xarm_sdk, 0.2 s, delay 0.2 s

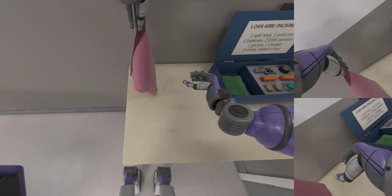R 460 -182 922, 63 65 -42, 72 -70 0, 40, tips 15 19 125, 21 74 126, 4 74 126, -13 75 122. L 527 19 1098, 21 0 -98, -98 0 -21, 0, tips 14 -40 126, 23 -50 126, 5 -50 126, -13 -47 122. Base. Head 0 60. Camera 156 0 1285, 50 0 -87, 0 -100 0
right.set_servo_cartesian([460.2, -182.2, 921.5, -179.8, -65.0, 45.7])
right.set_gripper_position(354)
right.move_thumb(15.4, 19.1, 124.8)
right.move_index(21.1, 74.1, 125.6)
right.move_middle(4.1, 74.1, 125.7)
right.move_ring(-12.7, 74.6, 121.6)
left.set_servo_cartesian([527.2, 19.4, 1097.7, -167.8, -0.2, -90.1])
left.set_gripper_position(0)
left.move_thumb(14.1, -40.1, 125.6)
left.move_index(22.5, -49.8, 125.5)
left.move_middle(4.7, -50.1, 126.3)
left.move_ring(-12.7, -46.9, 121.7)
base.move(0.0, 0.0, 0.0)
head.move(-0.1, 60.1)

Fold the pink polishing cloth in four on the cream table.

right.set_servo_cartesian([457.0, -178.4, 920.6, -179.8, -65.0, 45.5])
right.set_gripper_position(352)
right.move_thumb(15.0, 19.6, 124.8)
right.move_index(21.0, 73.5, 125.6)
right.move_middle(4.1, 74.2, 125.8)
left.set_servo_cartesian([527.0, 19.5, 1098.6, -168.4, -0.4, -86.7])
left.move_thumb(16.9, -62.7, 117.2)
left.move_index(19.8, -37.3, 120.7)
left.move_middle(4.9, -43.0, 122.7)
left.move_ring(-12.6, -47.6, 121.6)
base.move(-0.2, -0.2, 0.0)
